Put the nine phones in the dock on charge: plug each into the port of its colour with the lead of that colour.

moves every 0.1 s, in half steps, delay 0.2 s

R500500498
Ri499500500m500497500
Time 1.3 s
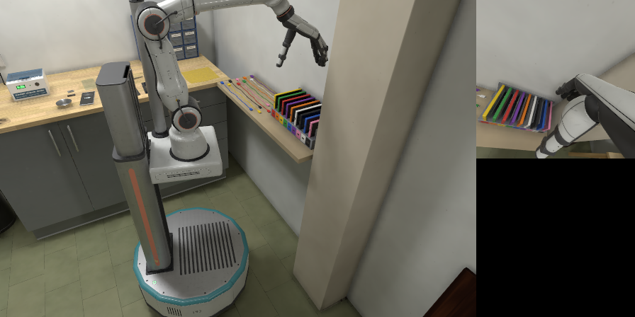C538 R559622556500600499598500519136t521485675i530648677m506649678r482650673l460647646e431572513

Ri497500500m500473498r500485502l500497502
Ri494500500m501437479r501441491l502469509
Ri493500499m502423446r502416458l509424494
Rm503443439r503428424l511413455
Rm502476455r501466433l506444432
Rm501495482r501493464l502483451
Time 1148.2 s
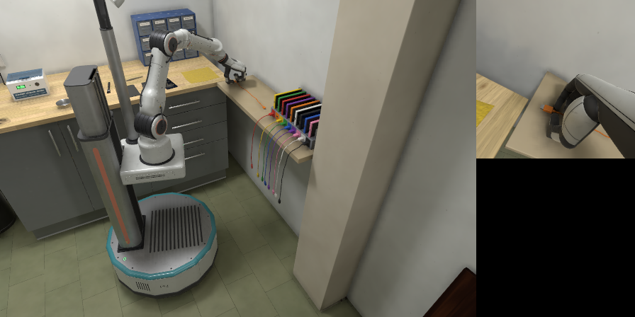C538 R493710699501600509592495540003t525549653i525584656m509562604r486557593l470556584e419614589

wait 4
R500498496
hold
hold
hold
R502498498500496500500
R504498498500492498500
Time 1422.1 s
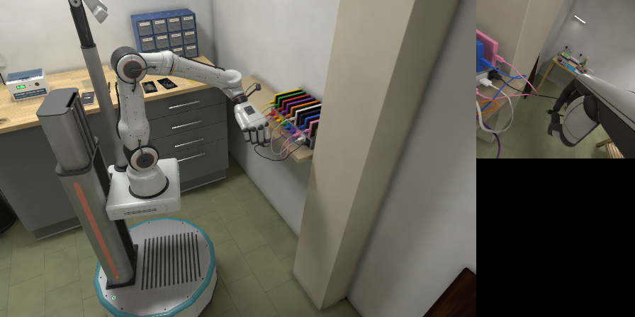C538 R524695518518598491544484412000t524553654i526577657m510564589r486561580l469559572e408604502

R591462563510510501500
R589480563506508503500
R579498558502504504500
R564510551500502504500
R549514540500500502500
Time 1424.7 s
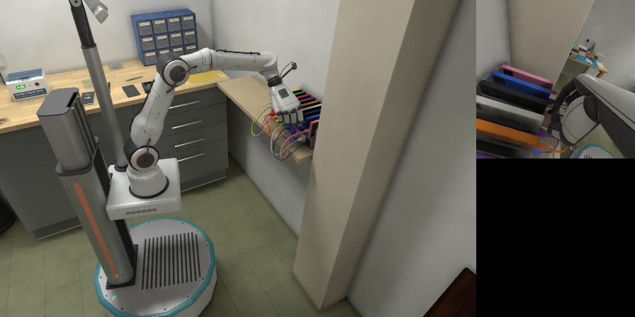C538 R560689546526596507533498406000t525553654i528576657m510564589r486561580l469559572e440615520

R496496496
R489492493
R479488486498500500500
R468484477
R453482464496498500500
R440480453496498502500
R425488442492498505500
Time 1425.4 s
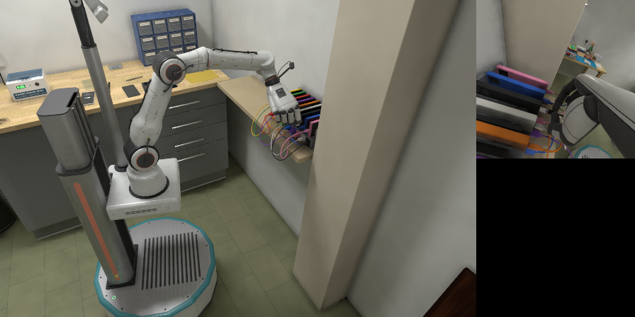C538 R556687543526596506533497406000t525553654i528576657m510564589r486561580l469559572e436613518

R414500435490496505500
R406518431487494507500
R402534432485490509500
R411556439481486510500
R424570450475482512500
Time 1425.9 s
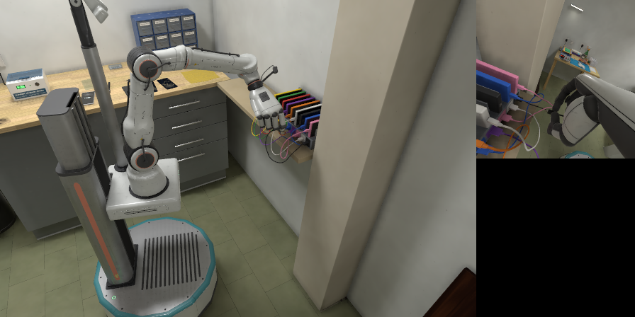C538 R536687527523597500537491407000t525553654i528576657m510564589r486561580l469559572e417605507

R441582463469478515500
R458586471465472517500
R474592480461468519500
R487596485457464520500
R495598490457462520500
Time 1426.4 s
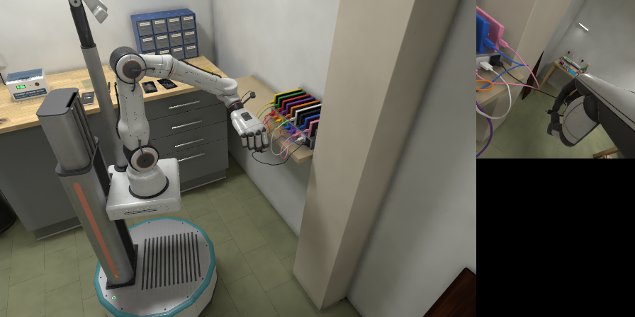C538 R518706513515597480556475421000t525553654i528576657m510564589r486561580l469559572e408604502

R497598490455462520500
R500596494455462520500
R504598496455460520500
R512594499457460520500
R516590503457460520500
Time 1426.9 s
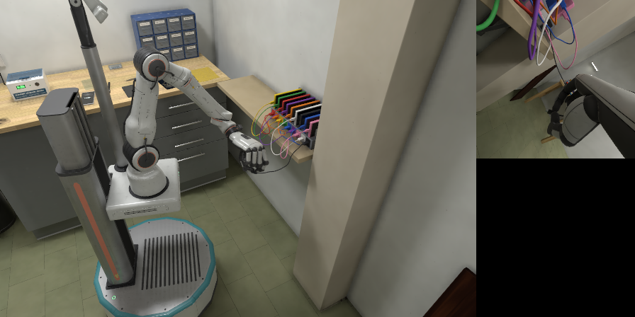C538 R516732509511584446583463459000t525553654i528576657m510564589r486561580l469559572e426609515

R525588506457460520500
R529586508457460520500t503511495i501487491
R533578509461462517500
R537574511463464515500
R537564511469468515500
